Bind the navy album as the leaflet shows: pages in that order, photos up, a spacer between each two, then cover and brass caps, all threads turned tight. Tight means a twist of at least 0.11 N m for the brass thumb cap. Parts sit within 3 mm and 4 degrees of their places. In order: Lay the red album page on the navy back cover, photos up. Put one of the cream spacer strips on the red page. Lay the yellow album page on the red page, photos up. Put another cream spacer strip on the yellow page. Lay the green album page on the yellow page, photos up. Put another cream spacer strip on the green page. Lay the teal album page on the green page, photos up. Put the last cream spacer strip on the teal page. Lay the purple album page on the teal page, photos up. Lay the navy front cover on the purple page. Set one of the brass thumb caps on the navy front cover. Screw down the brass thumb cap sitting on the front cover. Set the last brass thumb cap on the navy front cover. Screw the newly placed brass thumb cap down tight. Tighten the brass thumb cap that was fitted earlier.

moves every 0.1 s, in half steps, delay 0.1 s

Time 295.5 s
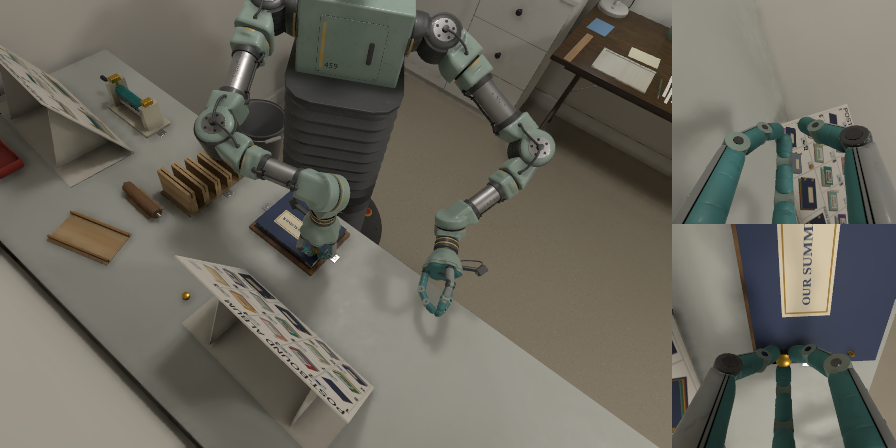C555 R518732386499600500595501533013t500486647i512507647m487507646e459674424 L587723347472508404515402487012t500527647i508496647m495497645e651682443

R498496502500454500500t500497500i503501500m498501500
R498498504500422498500t500496499i503501499m497502499
R498498504500388498500t500495500i504502500m496503500
R498498504500362498500t500496500i503502500
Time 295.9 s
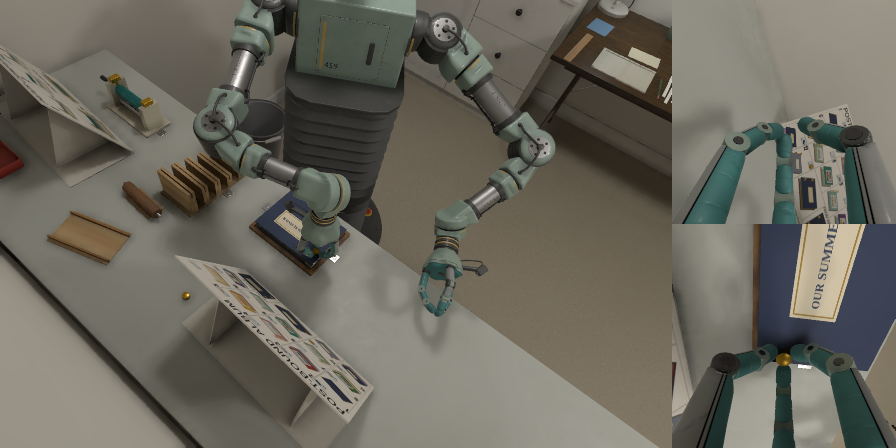C555 R519732386499600500588501548017t500483647i514509647m486508646e459672424 L587723347472508404515402487012t500527647i508496647m495497645e651682443

R498496502500350500500t500498500
R498498502500346500500
R498498502500344500500
R498498502500342500500
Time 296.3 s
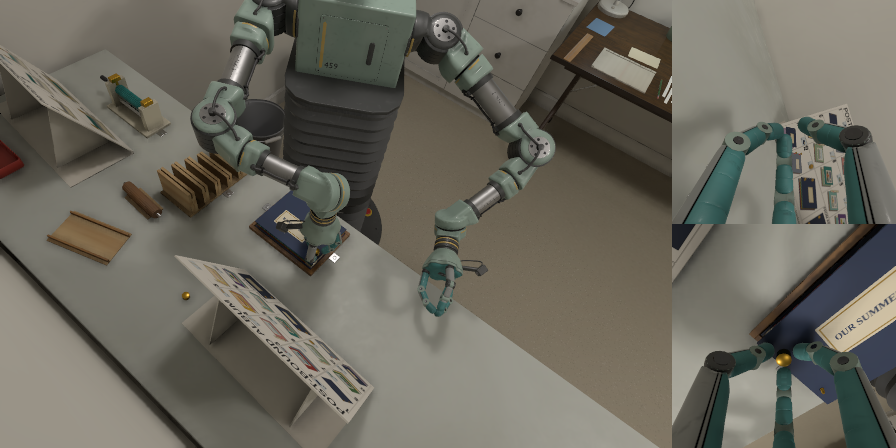C555 R519732387500600500527500596025t500479647i518510647m482510646e458666422 L587723347472508404515402487012t500527647i508496647m495497645e651682443

R498498504502342500500e506470494
R498496504502342500500
R498496502502344500500
R498496502500342500500
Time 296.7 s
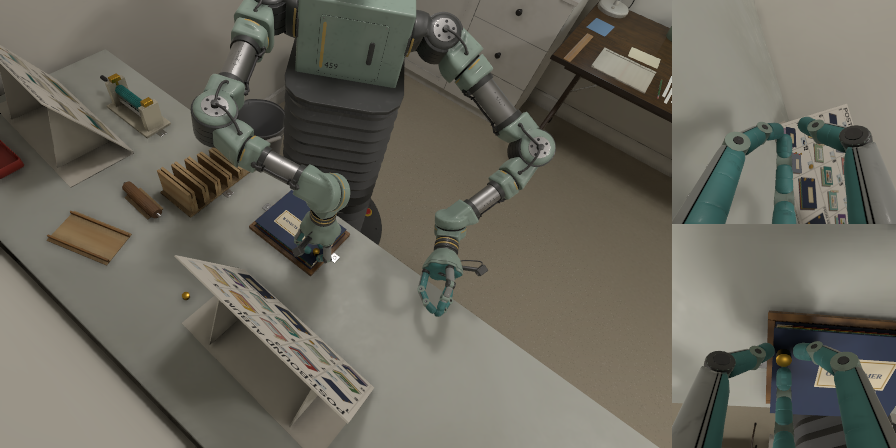C555 R518732387499600500447499585026t500479647i518510647m482510646e459660421 L587722347472508404515402487012t500527647i508496647m495497645e651682443

R498496502500342498500
R500498504500342498500
R498498502500342500500
R498498502500342500500
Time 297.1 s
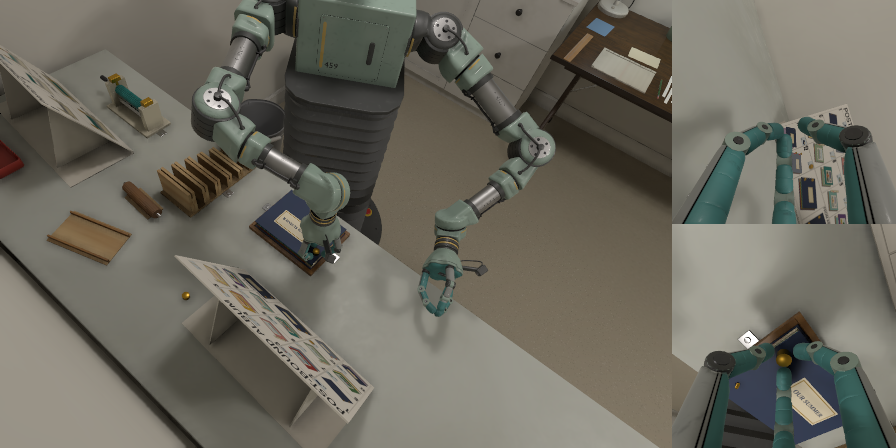C555 R518732386500600500402500517026t500479647i518511647m482510646e459655421 L587723347472508404515402487012t500527647i508496647m495497645e651682443

R498496502500342500500
R498496502502344500500
R498496502502344500500e512484497
R498498502502344500500
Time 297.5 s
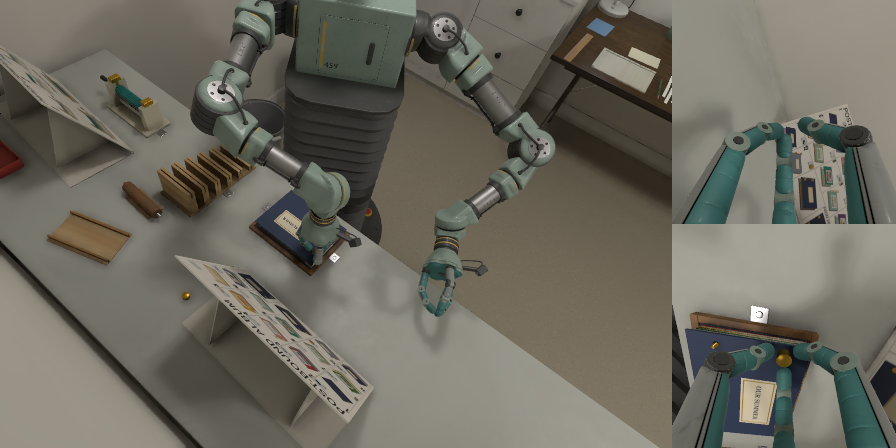C555 R518732386499600500421499439026t500479647i518511647m482510646e461650420 L587723347472508404515402487012t500527647i508496647m495497645e651682443

R498498504500342500500
R498496502500342500500
R500496504500348500500
R500498502500386500500
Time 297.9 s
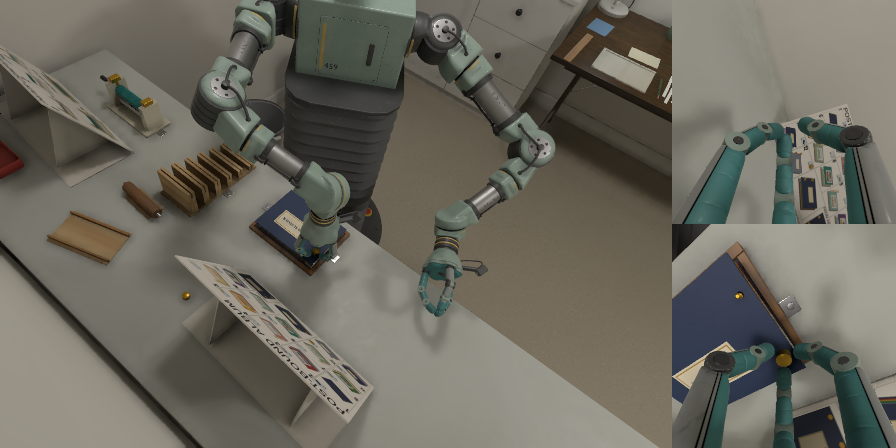C555 R518732386499600500481500402026t500479647i518511647m482510646e462647420 L587723347472508404515402487012t500527647i508496647m495497645e651683443

R500498502502430500500
R498498502
hold
R498496504500496500500
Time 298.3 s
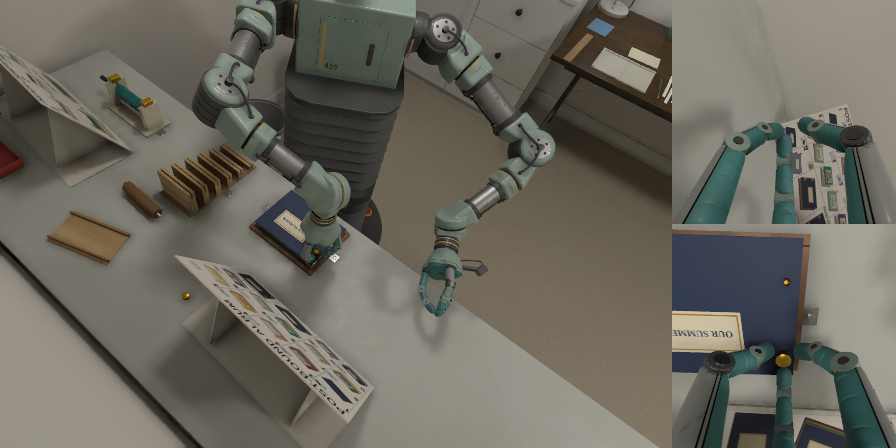C555 R519732386499600500540500409026t500479647i518511647m482510646e463646420 L587722347472508404515402487012t500527647i508496647m495497645e651682443

R498498504
hold
hold
R498498502500508500500t500505500i496498500m503498500
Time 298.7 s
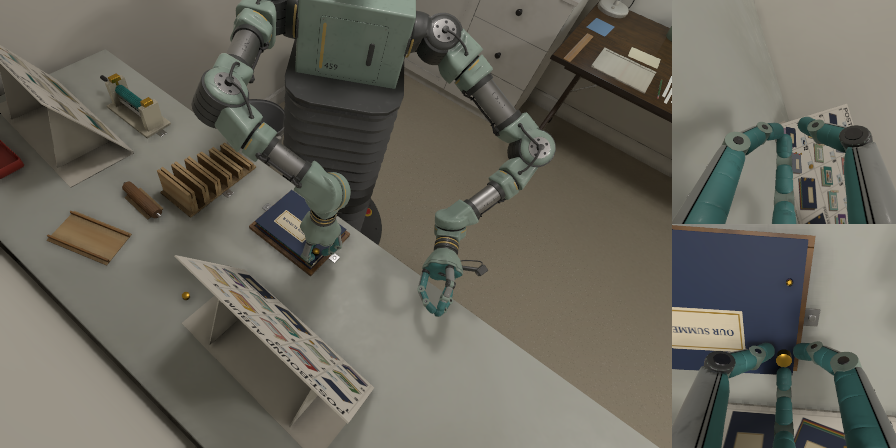C555 R519732387499600500542501409026t500479647i518511647m482510646e463645420 L587723347472508404515402487012t500527647i508496647m495497645e651683443

R498498502500518500500t500506500i496497500m504498500
R498496502500530500500t500506500i496497500m504498500
R498496504498546500500t500506500i495497500m504498500
R498496504498578500500t500501500i495497500m504498500
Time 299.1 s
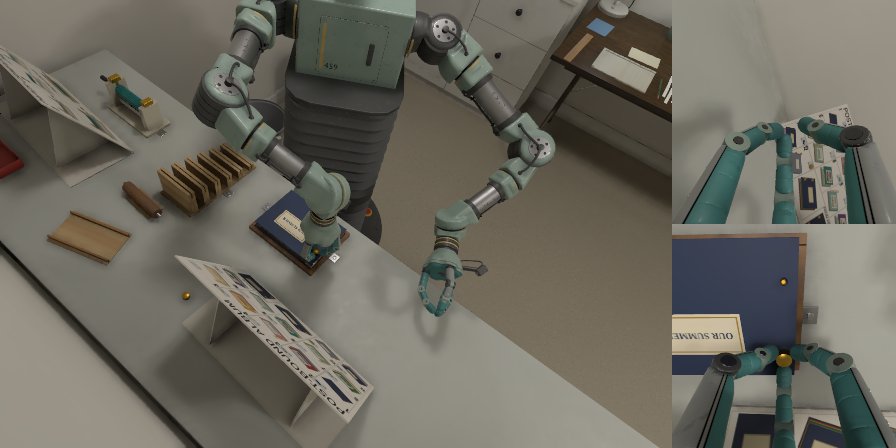C555 R518732386499600500533501406017t500484647i514508647m486508646e463646420 L587723347472508404515402487012t500527647i508496647m495497645e651683443

R498498504498612500500i499500499m504497500
R498498502498638498500t500505498i495497497m504497498
R498498502500650500500t500510496i489495494m508494495e494530502 Le496502500
R500498502498656500500t500514493i484493491m513491491
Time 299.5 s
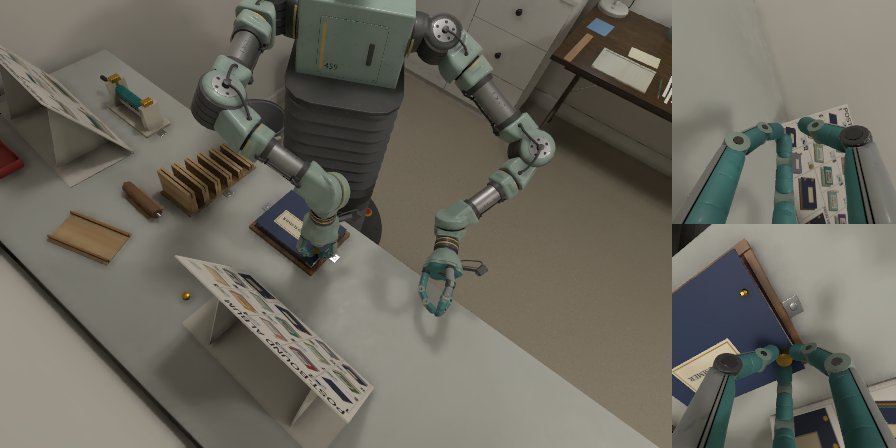C555 R518732387499600500478500403014t500485647i514507647m487508647e462647420 L587723347472508404515402487012t500527647i508496647m495497645e651683443

R498498502498658500500
R498498502498658500500t500511494
R498496502498658500500
R498496502500658500500
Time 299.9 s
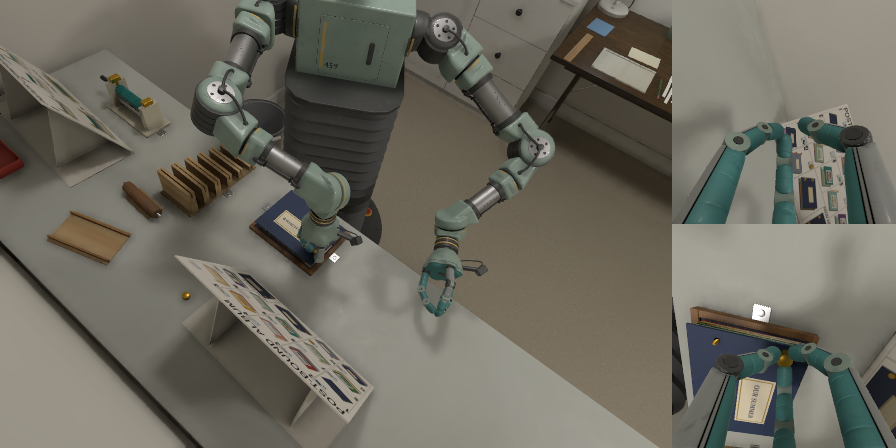C555 R518732387499600500413499451012t500487646i513506646m488508646e460651420 L587723347472508404515402487012t500527647i508496647m495497645e651683443

R498496504498658500500
R498496504498658500500
R500496504498658500500e494536506
R500496504498658500500i484495492
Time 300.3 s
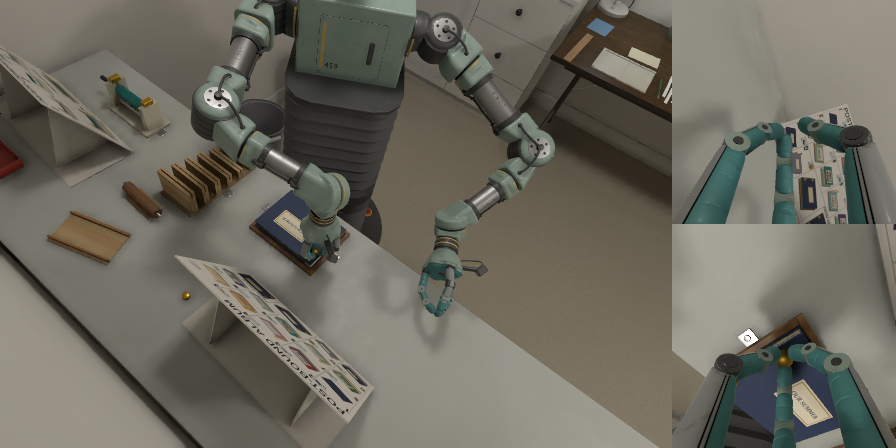C555 R518732386499600500402499521012t500487646i513506646m488508646e459655421 L587723347472508404515402487012t500527647i508496647m495497645e651683443

R500496504500658500500
R498496504500658500500
R498496504500658500500
R498498504498658500500
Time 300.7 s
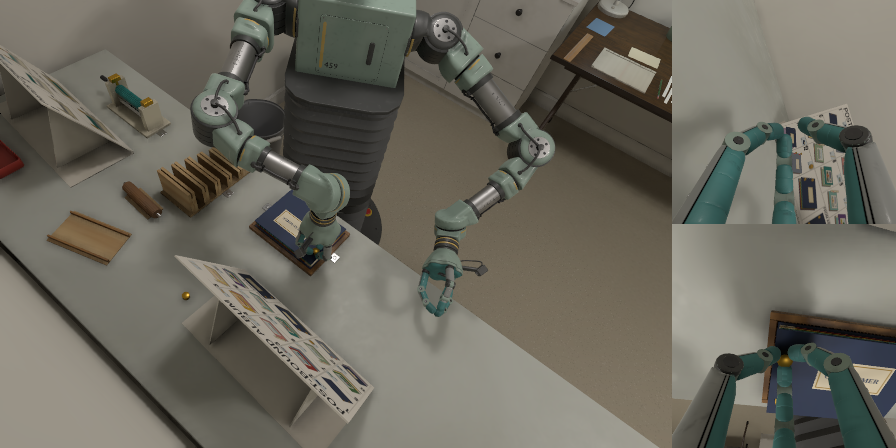C555 R518732386499600500460500591012t500487646i513506646m488508646e458660421 L587723347472508404515402487012t500527647i508496647m495497645e651683443

R500496504498658500500
R500496504498658500500
R500496504500658500500e508548508
R500498504500658500500i483496492m513490492
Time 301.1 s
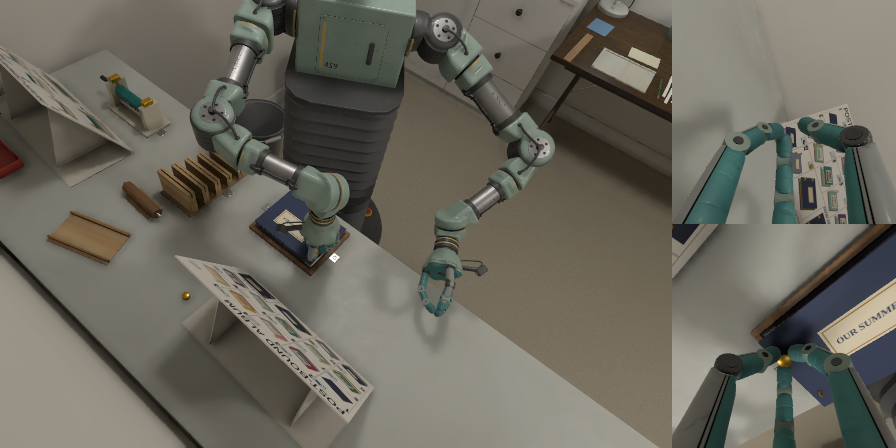C555 R518732386499600500541500591012t500487646i513506646m488508646e458665422 L587723347472508404515402487012t500527647i508496647m495497645e651683443

R502498504500658500500
R502496502498658500500e512530505
R502496502498656500500e508514502
R502496502498656500500
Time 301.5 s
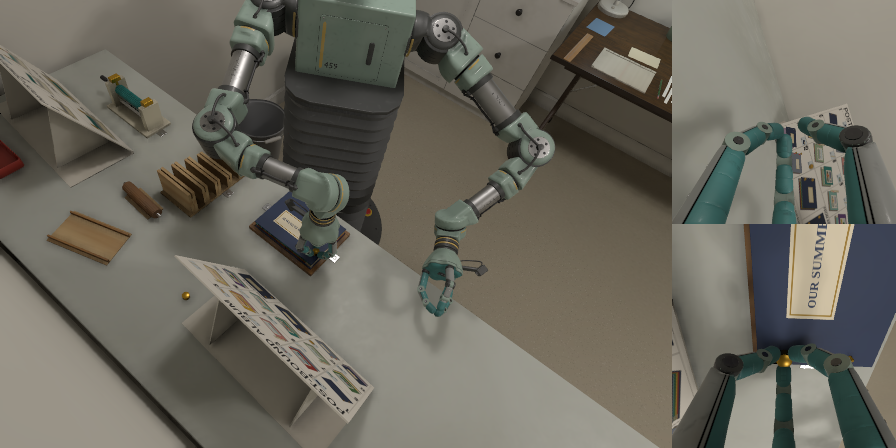C555 R518732387499600500595501531012t500487646i512507646m487507646e459672424 L587723347472508404515402487012t500527647i508496647m495497645e651683443

R500496502498654500500
R500496502500638500500
R500496502500614500500
R500496502500574500500
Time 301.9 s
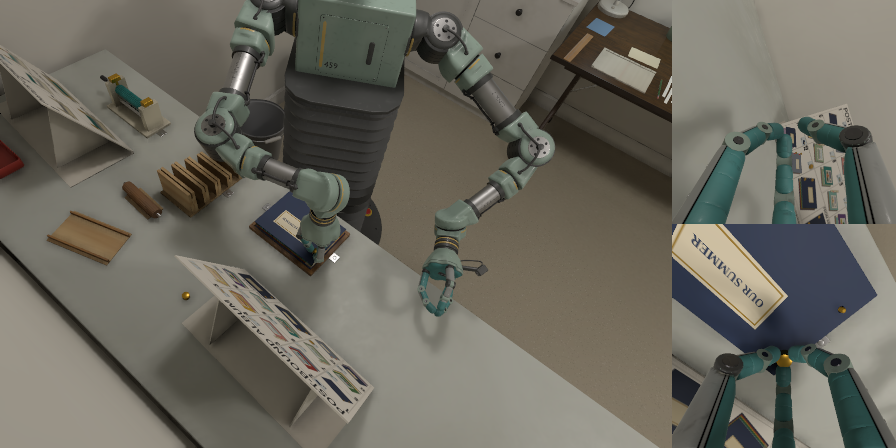C555 R518732387499600500589501455012t500487646i512507646m487507646e459675425 L587722347472508404515402487012t500527647i508496647m495497645e651683443

R500496502498540500500
Rt500511495i485495492m514492491
Rt500507497i489498495m510495494
Rt500509496i488497494m512494493
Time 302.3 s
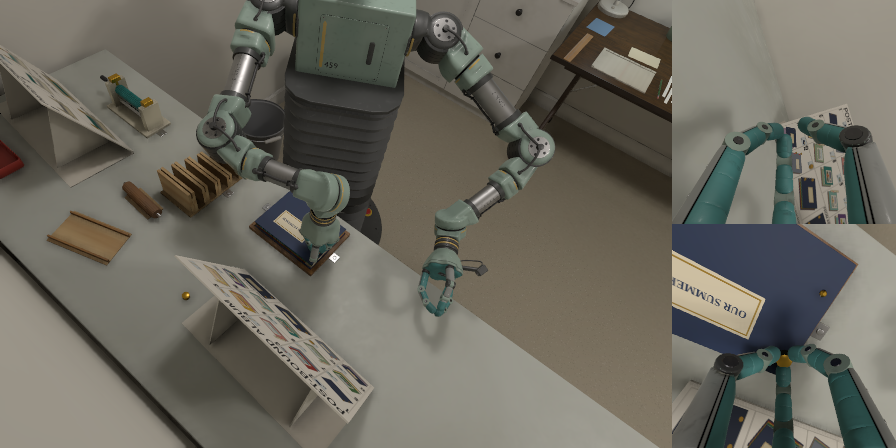C555 R518732387499600500575501434013t500487647i512507646m486507646e460678425 L587723347472508404515402487012t500527647i508496647m495497645e651683443

Rt500508497i489498495m511494494
Rt500506498i492498497m508495496
R498496502500492500500t500502499i497499499m503498499
R498496502500484500500t500499500i501500500m499500500
R498496502500470500500t500498500i502501500m498501500
R498498502500456498500t500497499i503502499m497502499
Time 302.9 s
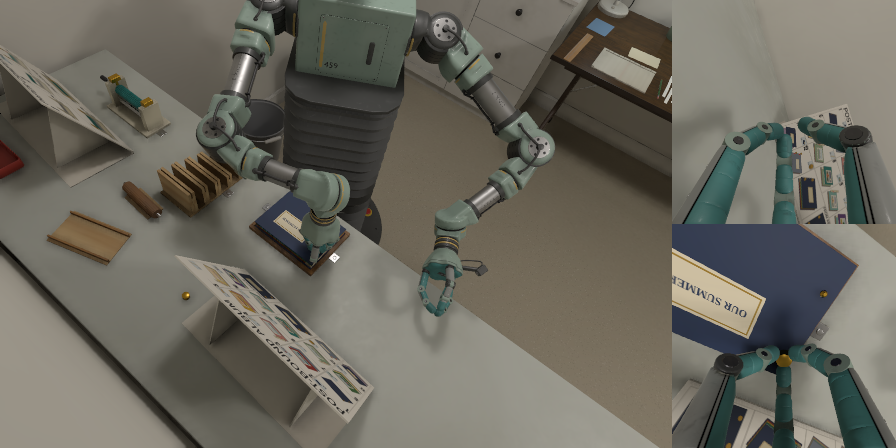C555 R518732387499600500577501436015t500485647i513507647m486508647e460677425 L587723347472508404515402487012t500527647i508496647m495497645e651683443

R498498502500422498500t500496499i503502499m496502499
R498498502500388500500t500495499i503502500m497502500
R498498502500362500500t500497500m499501501
R498498502502350500500
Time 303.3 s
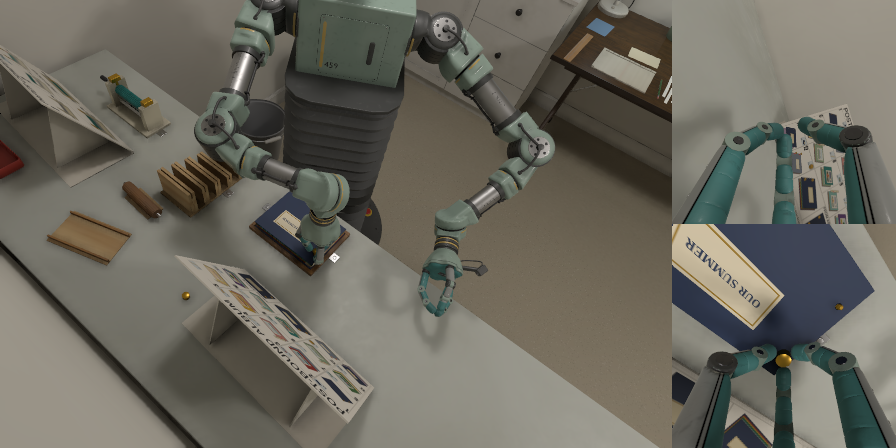C555 R518732387500600500594500466023t500481646i516509646m482510646e459675425 L587723347472508404515402487012t500527647i508496647m495497645e651683443

R498498502502346500500i501501500
R498496504502344500500
R498496504500342500500
R498496504500342500500
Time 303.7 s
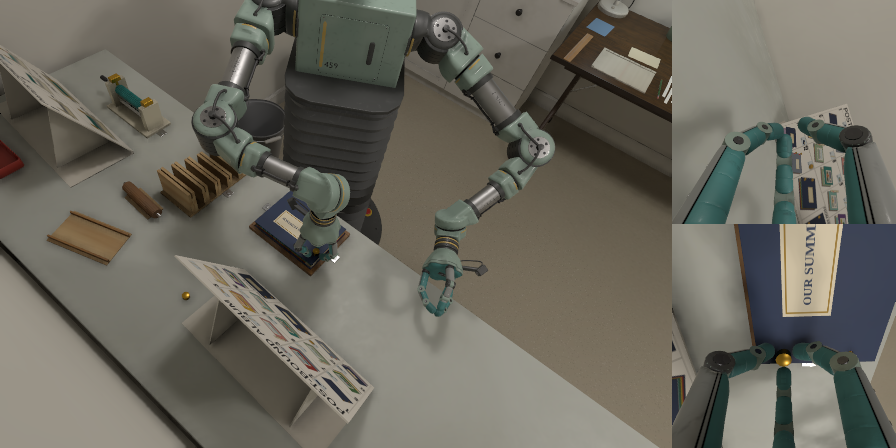C555 R518732386499600500594500534025t500479647i517510647m482510647e458668423 L587723347472508404515402487012t500527647i508496647m495497645e651683443

R498498502500342500500
R498498502500342500500
R500496502502342500500
R498496502502342500500
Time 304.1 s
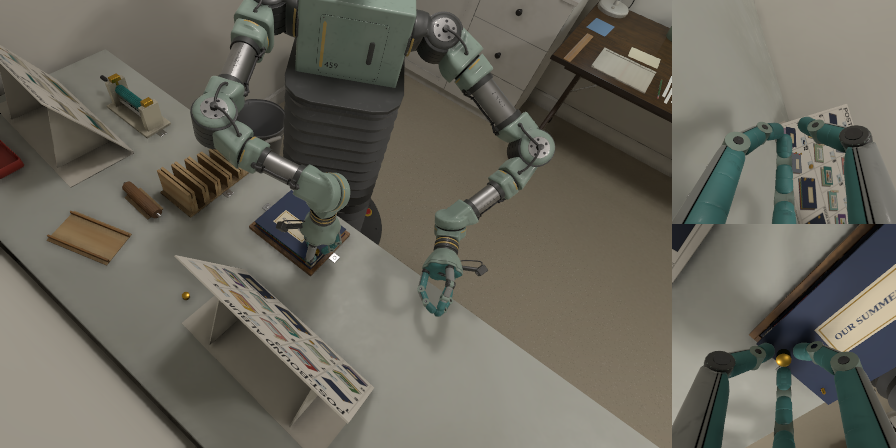C555 R518732387499600500527500596025t500479647i518510646m482510647e458662422 L587723347472508404515402487012t500527647i508496647m495497645e651683443

R498496502502344500500
R498498502500344498500
R500498502500342498500
R500498504500342498500
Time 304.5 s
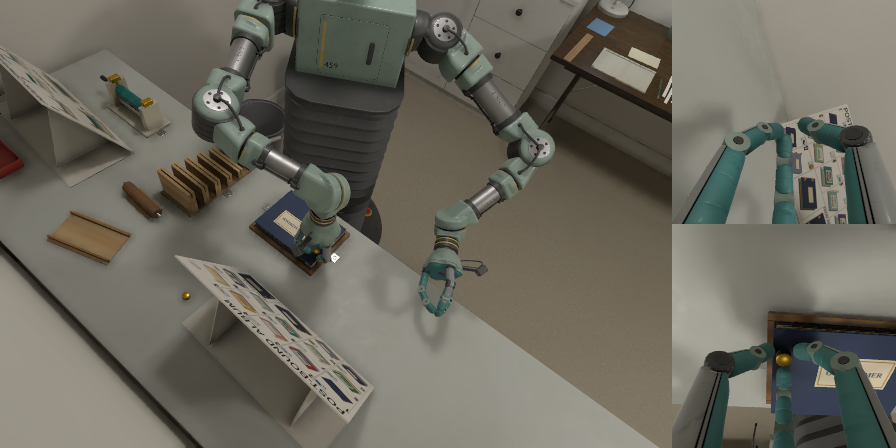C555 R518732386499600500448499585025t500479647i518510646m482510647e459656421 L587723347472508404515402487012t500527647i508496647m495497645e651683443

R500496504502342500500
R498496502500342500500
R498496502500342500500e510484496
R498498502500342500500
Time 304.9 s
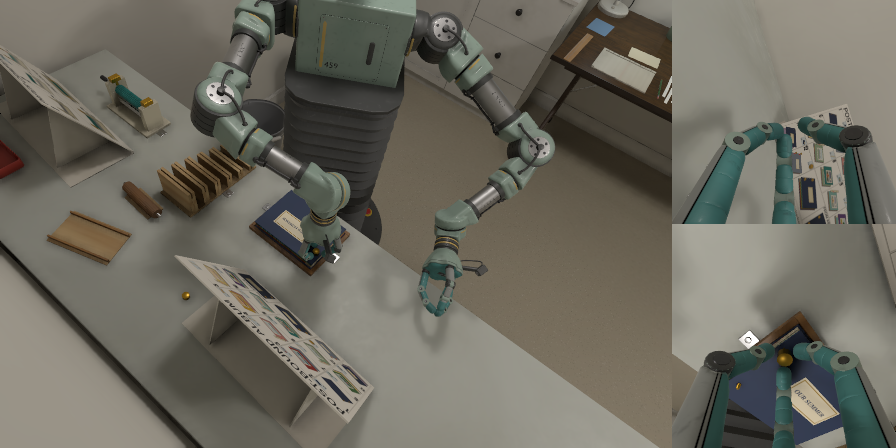C555 R519732387499600500402499518025t500479647i518510646m482510647e460651420 L587723347472508404515402487012t500527647i508496647m495497645e651683443

R498498504502342500500
R498496502502342500500
R498496502500342500500
R498498502500344500500
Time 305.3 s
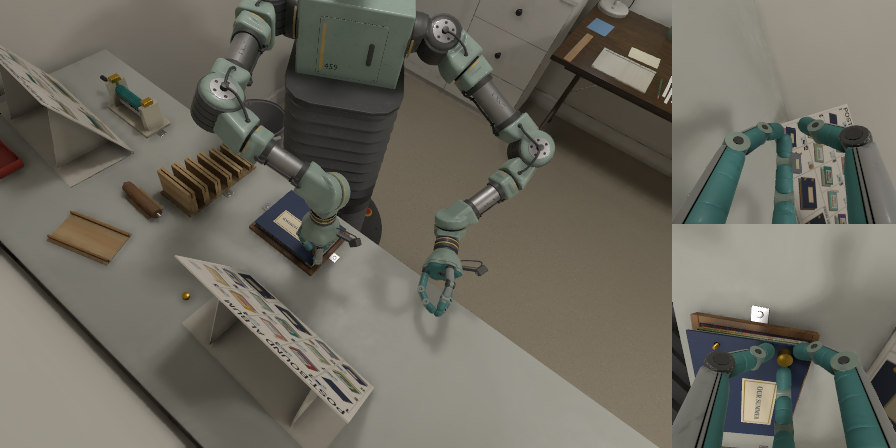C555 R518732387499600500421499439025t500479647i518510646m482510647e461648420 L587723347472508404515402487012t500527647i508496647m495497645e651683443

R498498502500342500500
R498496502502346500500
R498498502502362500500
R498496502502388500500
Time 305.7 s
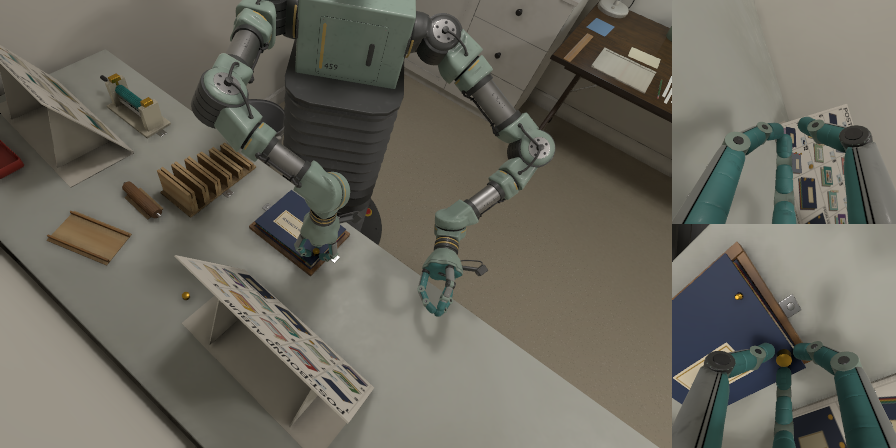C555 R518732387499600500492500400025t500479647i518510646m482510647e463645420 L587722347472508404515402487012t500527647i508496647m495497645e651683443

R498498502500426500500
hold
hold
R498498504500494500500
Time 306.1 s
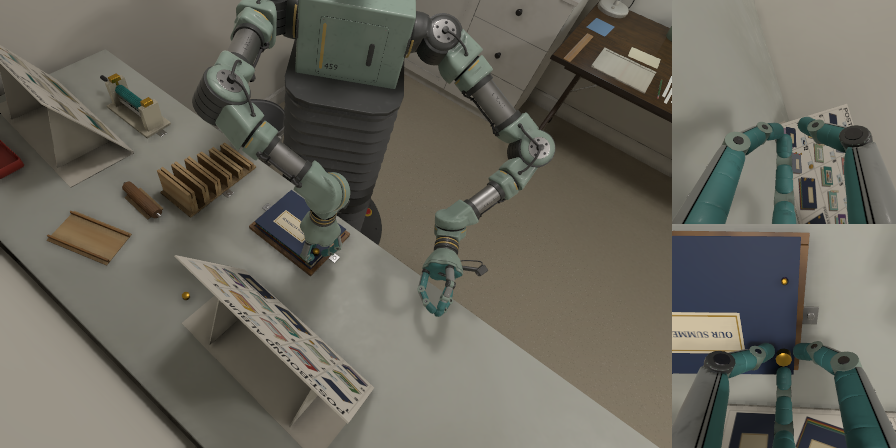C555 R518732386499600500538500407025t500479647i518510646m482510647e463644420 L587723347472508404515402487012t500527647i508496647m495497645e651683443

hold
hold
hold
R500496504500508500500t500504500i497498500m504498500
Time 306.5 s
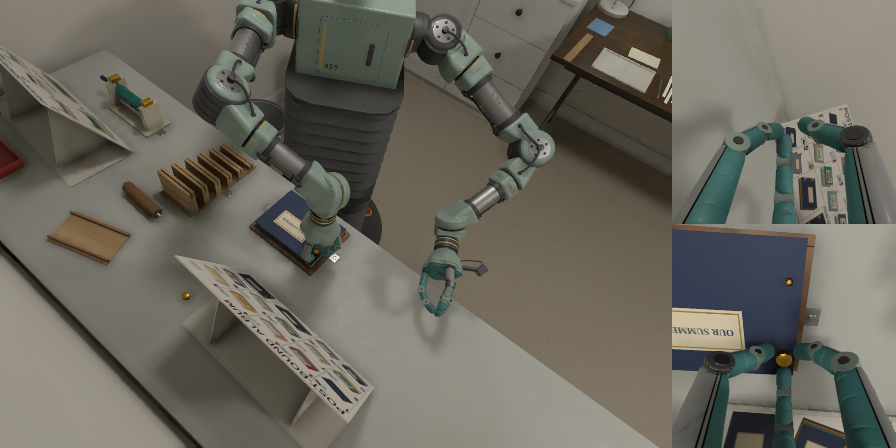C555 R518732386499600500542500409025t500479647i518510646m482510647e463644420 L587723347472508404515402487012t500527647i508496647m495497645e651683443

R500496504500518500500t500505500i496498500m505497500
R500496504500530500500t500505500i496498500m505497500
R498498502500546500500t500505500i496498500m505497500
R498498502500578498500t500505500i496497500m501500499
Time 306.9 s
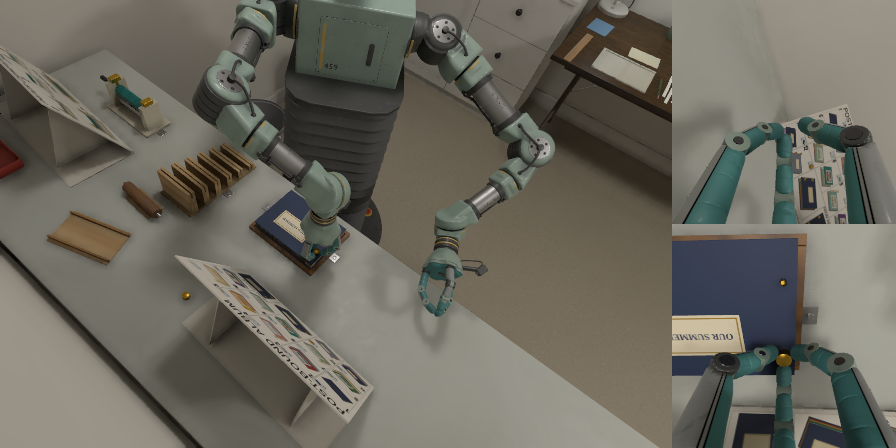C555 R518732387499600500536500407017t500484647i515509647m486508647e464644420 L587723347472508404515402487012t500527647i508496647m495497645e651683443

R498498502498612500500t500500499i496497500
R498498502498638500500t500504497i495498497m507495496
R498498502498650500500t500507496i491496494m511492494
R498498502498656500500t500509496i489497494m512491494e492526500
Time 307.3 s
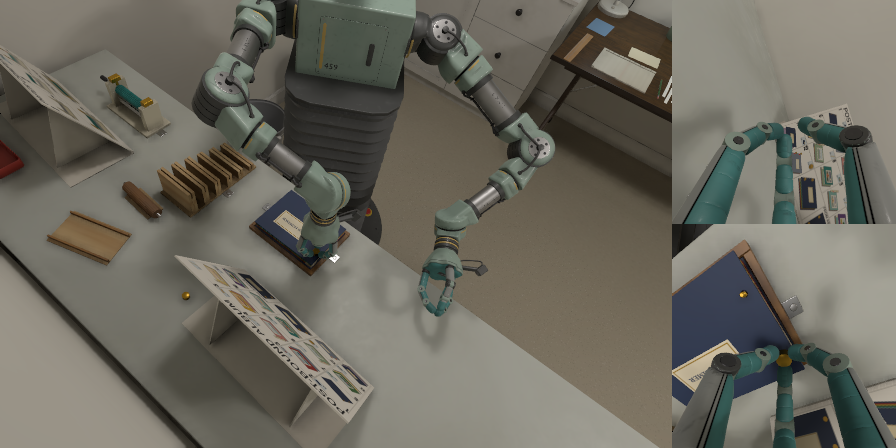C555 R519732387499600500478500403014t500485646i513506647m487509647e463645420 L587723347472508404515402487012t500527647i508496647m495497645e651683443

R498498504498658500500t500509496i488496494m512491494
R498498504498658500500t500510495i487496493m513490493
R498498504498658500500t500510495i486495492m513490492
R498496504498658500500
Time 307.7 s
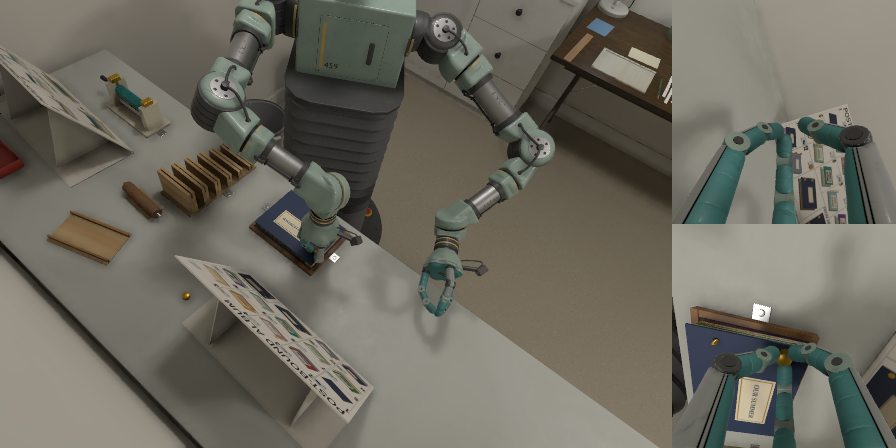C555 R518732387499600500413499451012t500486646i513506646m488508647e461648420 L587722347472508404515402487012t500527647i508496647m495497645e651683443

R498496502498658500500
R498496502500658500500
R500498502498658500500
R500496502498658500500i485496492m513490492
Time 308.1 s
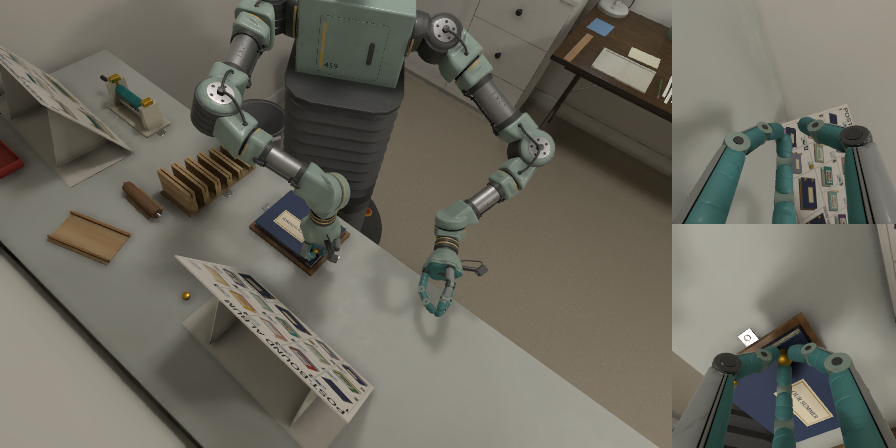C555 R518732387499600500405499531012t500486646i513506646m488507647e460652420 L587723347472508404515402487012t500527647i508496647m495497645e651683443

R500496504498658500500e496538504
R500496504498658500500
R500496504498658500500
R500498504498658500500
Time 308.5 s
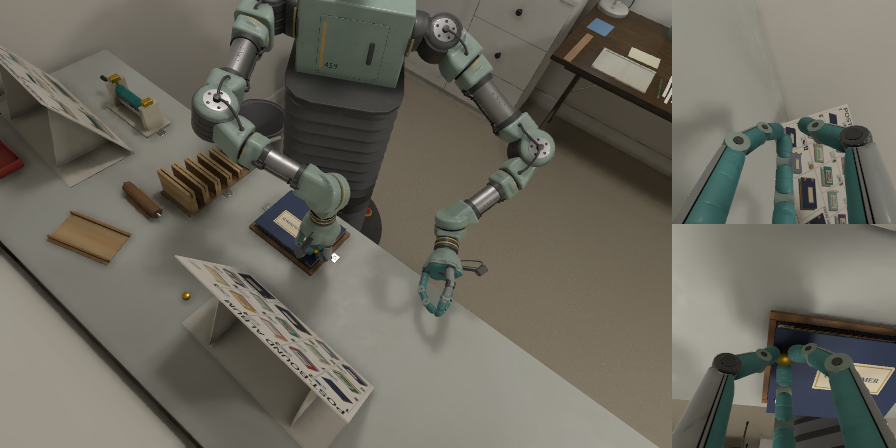C555 R518732387499600500460500591012t500486646i513506646m488507647e459657421 L587723347472508404515402487012t500527647i508496647m495497645e651683443

R500496504498658500500
R500496504498658500500
R500496504500658500500
R500496504500658500500
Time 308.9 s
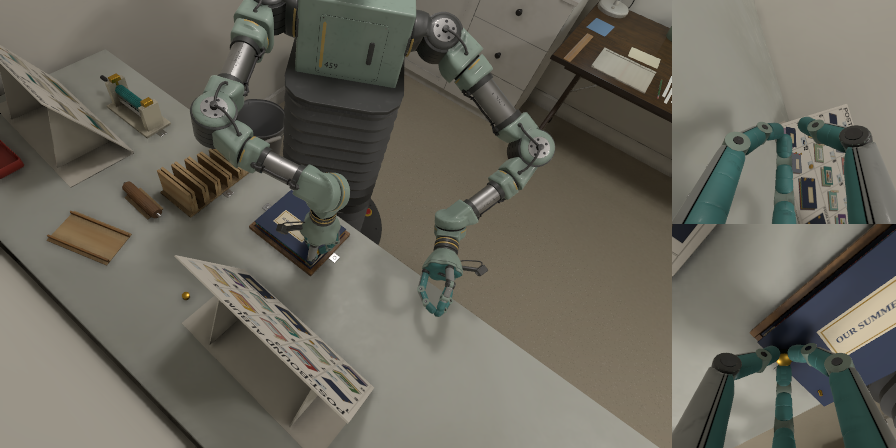C555 R518732387499600500541500591012t500486646i513506646m488507647e458662422 L587723347472508404515402487012t500527647i508496647m495497645e651683443

R500498502500658500500
R500498502498658500500
R500498504498658500500
R500496504498656500500
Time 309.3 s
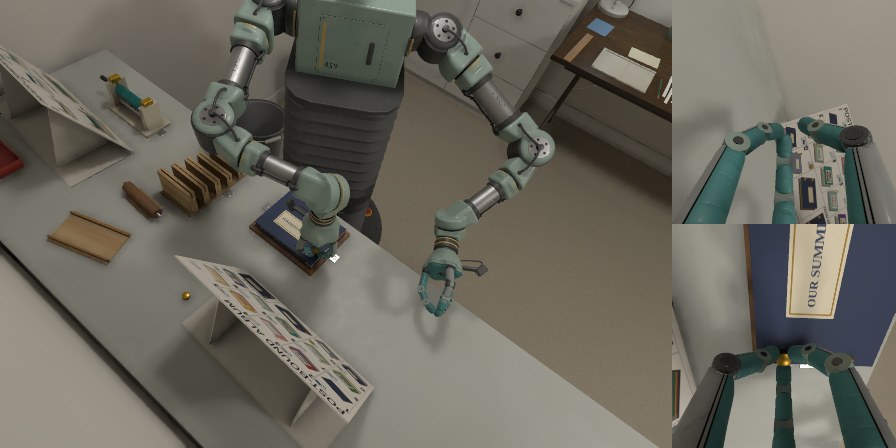C555 R518732386499600500595501531012t500486646i513506646m488507647e458667423 L587723347472508404515402487012t500527647i508496647m495497645e651683443

R500496504500654500500i485497493
R500496502500636500500
R500496502500612500500e512536509
R500496502500574500500
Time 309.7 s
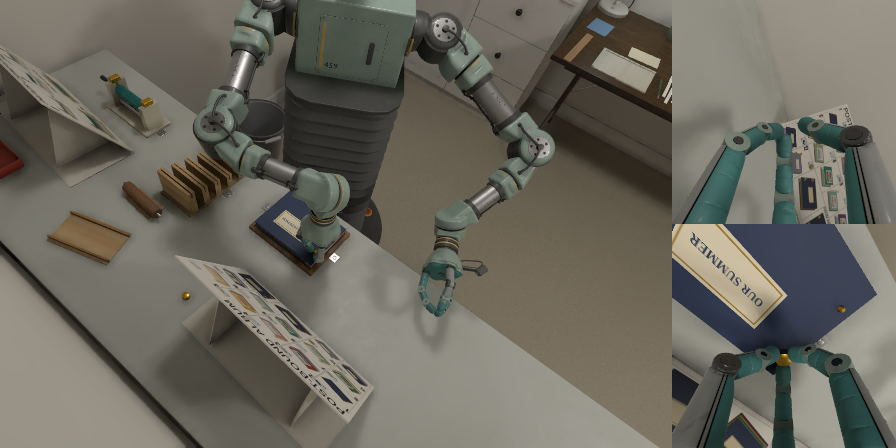C555 R518732387499600500589501455012t500486646i512507646m487506647e459673424 L587723347472508404515402487012t500527647i508496647m495497645e651683443

hold
R498496504500518500500t500508497i491498496m510494495
Ri490497496m511494495
Ri491497496m510494495
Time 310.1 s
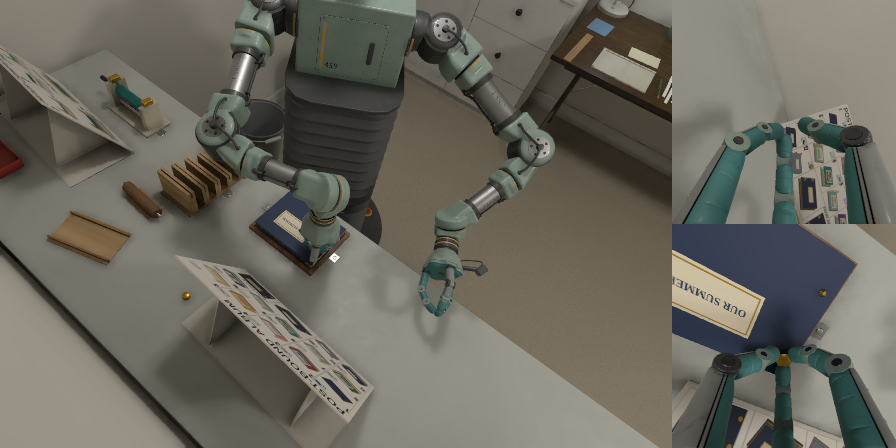C555 R518732387499600500575501434013t500486646i512507646m487506647e460676425 L587723347472508404515402487012t500527647i508496647m495497645e651683443

hold
R500498502500498500500t500505497i493498496m508495496
R500498502500492500500t500502499i497499499m503498499
R500498502500482500500t500499500i501500500m499500500
R498498502500470500500t500498500i502501500m498501500
